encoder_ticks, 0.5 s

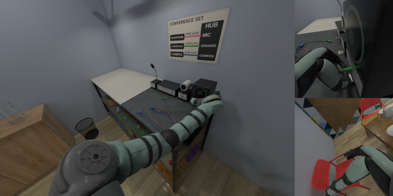R joints 144 15 26 144 -74 -123 44, 148 -402 454, 91 -30 -29, -39 -83 -39, 81, tips 13 -10 103, 18 89 104, 3 90 105. L joints 63 9 1 57 -5 -104 152, 721 292 35, 63 10 -77, 15 -99 -1, 1, tips 13 -28 90, 16 -45 93, 5 -38 53. Torso joints 186. Base. Head 49 27. Camera 156 70 502, 48 67 -56, 74 -65 -15
3685,2223,2344,3684,1206,647,2546,81,13,-10,103,18,89,104,3,90,105,2763,2155,2057,2697,1995,868,3775,1,13,-28,90,16,-45,93,5,-38,53,186,0,0,2048,2607,2354

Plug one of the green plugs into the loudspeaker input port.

3682,2221,2346,3685,1207,648,2548,81,13,-10,103,18,89,104,3,90,105,2780,2157,2055,2664,1993,882,3779,0,17,-44,80,20,-27,78,5,-38,53,186,0,0,2048,2605,2353
